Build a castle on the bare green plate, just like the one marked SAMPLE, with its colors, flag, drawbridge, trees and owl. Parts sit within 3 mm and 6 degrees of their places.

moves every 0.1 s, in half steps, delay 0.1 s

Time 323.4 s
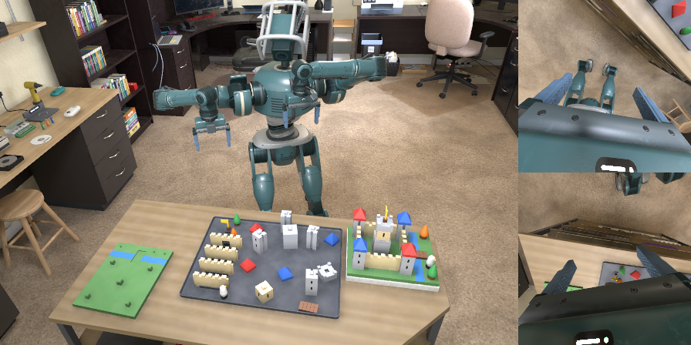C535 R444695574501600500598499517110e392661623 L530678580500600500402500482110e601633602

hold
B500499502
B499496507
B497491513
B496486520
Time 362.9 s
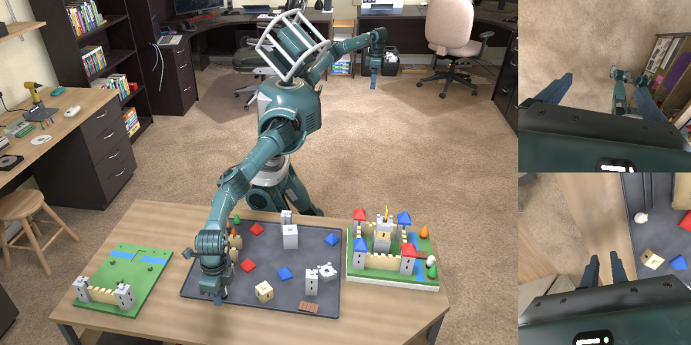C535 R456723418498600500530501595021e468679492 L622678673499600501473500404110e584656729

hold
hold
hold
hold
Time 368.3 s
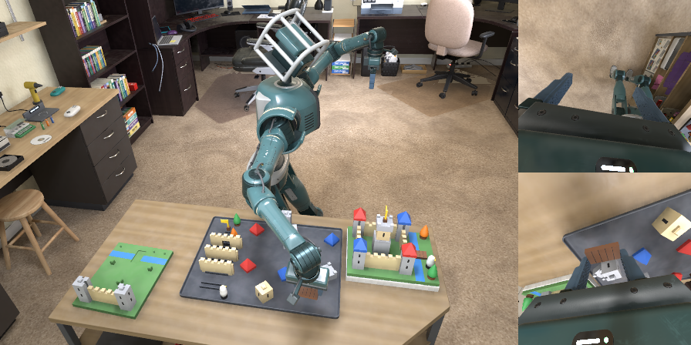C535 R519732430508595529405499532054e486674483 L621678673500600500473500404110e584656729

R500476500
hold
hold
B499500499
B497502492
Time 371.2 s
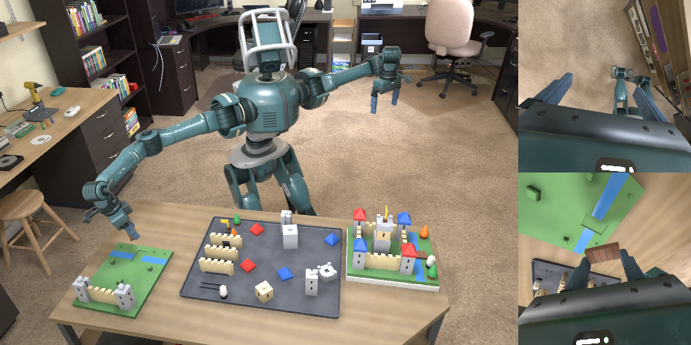C535 R378726493526595516451499587054e389674554 L616678606500600500416500446110e626656672

B523478499
B522479499
B515485499
hold
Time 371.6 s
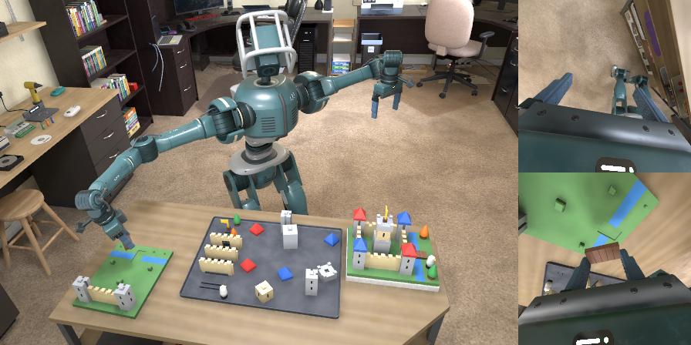C535 R376726481526595517451498587054e387674543 L614678594500600501416501446110e624656661

hold
hold
hold
hold
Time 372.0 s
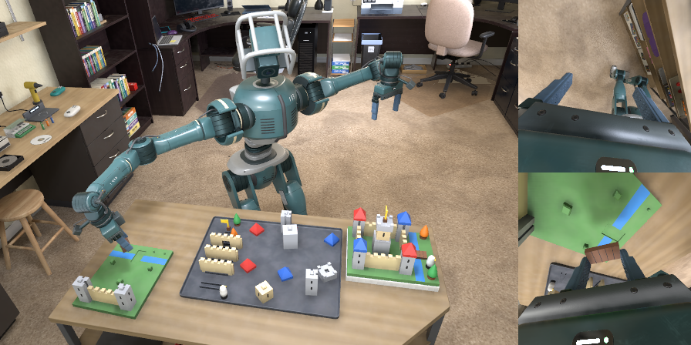C535 R376726480526595516451498587054e386674541 L614678593500600500416500446110e623656659

hold
hold
R500468500
R500438502
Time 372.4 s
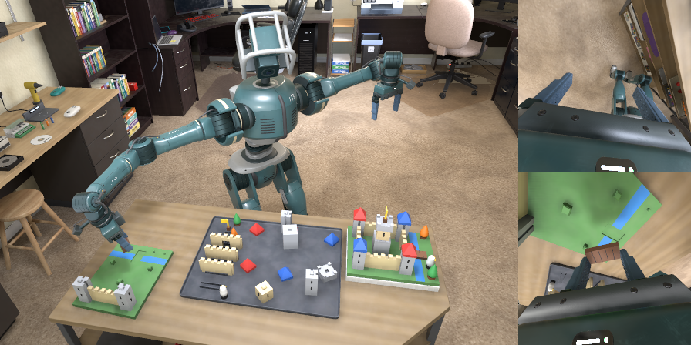C535 R376726480526595517451498587054e386674541 L614678592500600500416500447110e623656659

R503430507500494500500
R506442511500488500500
R511468516502480500500
R514492523502472500500
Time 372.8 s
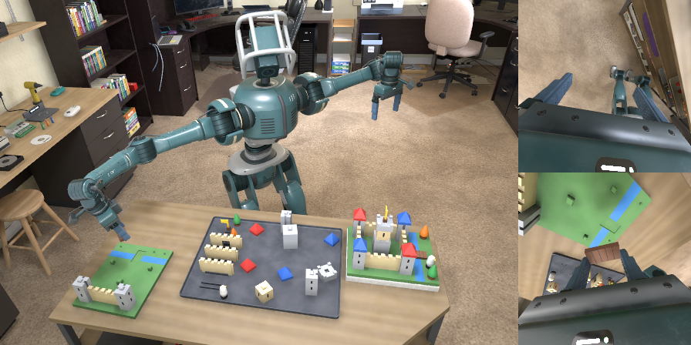C535 R376713481525595517447499585054e386673541 L614678592500600500416500447110e623656659

R518510534502458500500
R522518543500446498500
R524520543500438498500e481500535
R521522541500434498500e483492534
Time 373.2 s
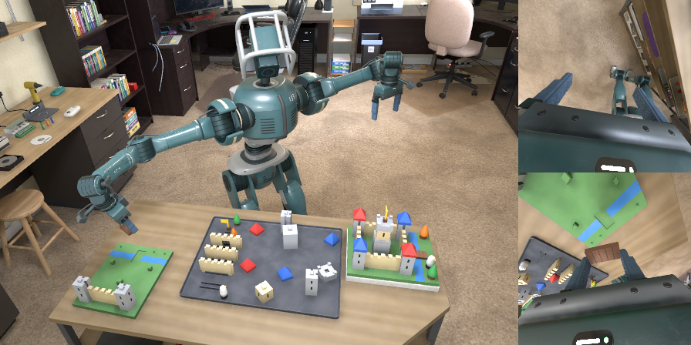C535 R380714487519595525425498566054e383674546 L614678592500600500416500447110e623656659

R516524534502432500500e487482526
R512524531502434500500e490476522 Le500500502
R510524524500434498500e494474519
R505522519500434498500e495476513
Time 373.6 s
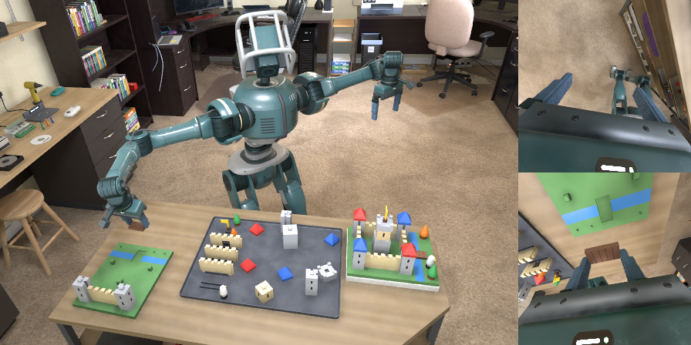C535 R383718495505595532403497523054e381671552 L614678592500600500415500447110e623656659

R500522512500434498500e498476510
R497522507500434500500e496490509
R492522500500434500500e499496508
R489522494500432498500e499494506
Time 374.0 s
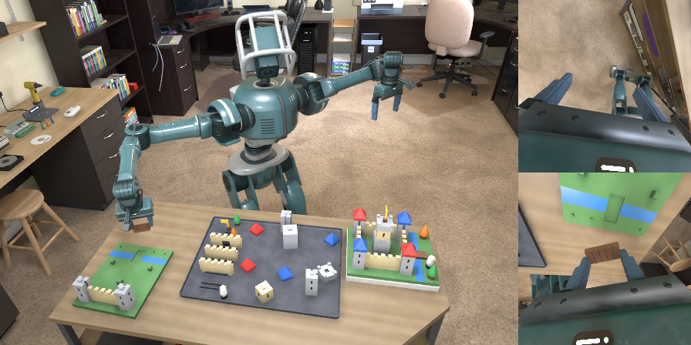C535 R384723498490594532403498475054e380667554 L614678592500600500416500447110e623656659

R485524491500432498500e497500506
R483520484498434498500
R477522479498434500500
R476524477500434500500
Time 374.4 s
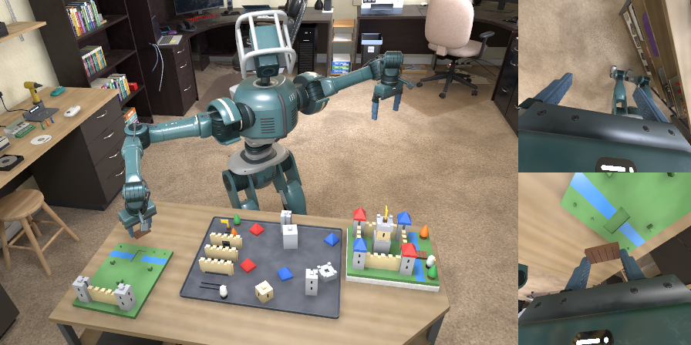C535 R381727496477595523427499432054e379666556 L614678592500600500415500447110e623655660

R477522473500440500500
R477526473500448500500
R483548481500464500500
R490568486500478500500
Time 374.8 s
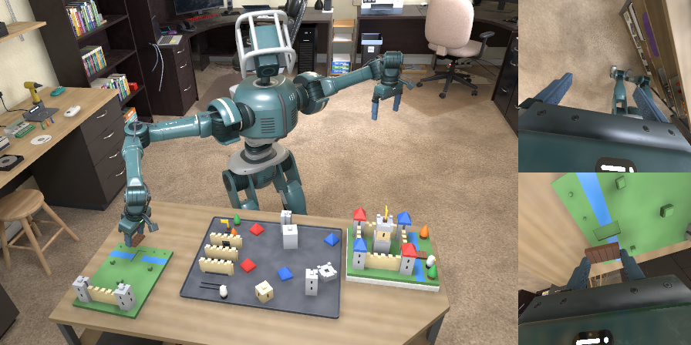C535 R376732491469594512463500407054e379666555 L614678592500600500416500447110e623655660

R495568493500490500500
R498554498e504512489
R500530502
hold
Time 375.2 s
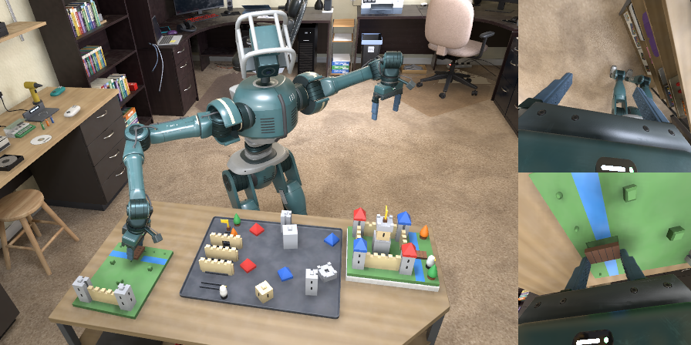C535 R374746489468594510473501404054e380667552 L614678592500600500416500447110e623656660

hold
hold
R500500498
R500500498498498500500
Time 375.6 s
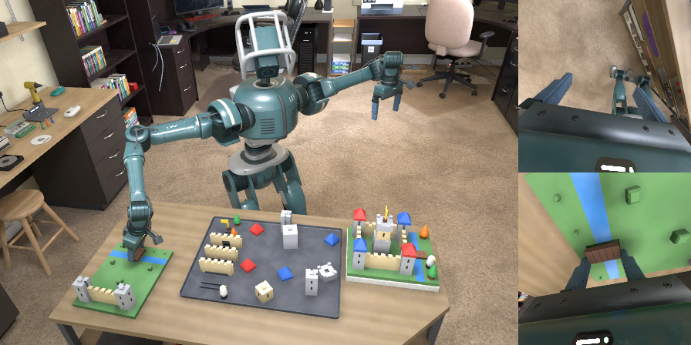C535 R374747489468594509472500404054e380667552 L614678592500600500416500447110e623656659

R501500496496498499500
R500504498
R500510500
R500512500
